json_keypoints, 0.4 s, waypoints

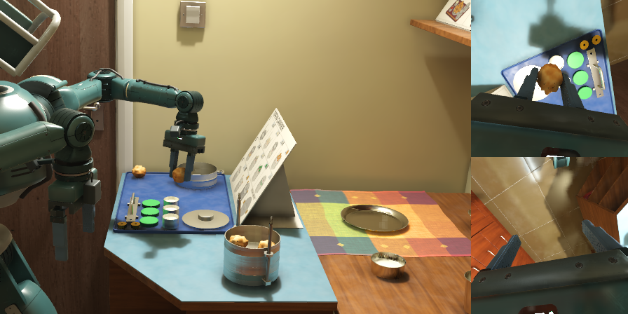R 332 -259 275, 1 1 -100, 0 100 1, 110. L 351 419 169, -7 -15 -99, -94 35 1, 40. Base. Camera 786 -1288 797, -15 94 -31, 98 18 5
{"right": {"points": [331.7, -259.8, 394.6, 332.5, -324.0, 274.2, 332.4, -194.0, 275.0]}, "left": {"points": [359.0, 437.8, 287.4, 323.1, 429.6, 169.4, 378.9, 408.8, 168.9]}, "base": [0.0, 0.0, 0.000]}

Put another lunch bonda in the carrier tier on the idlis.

{"right": {"points": [331.7, -259.9, 394.6, 332.5, -324.1, 274.1, 332.3, -194.1, 275.1]}, "left": {"points": [458.4, 332.5, 331.3, 424.8, 320.7, 213.0, 481.1, 305.7, 212.9]}, "base": [-0.2, 0.0, 0.000]}
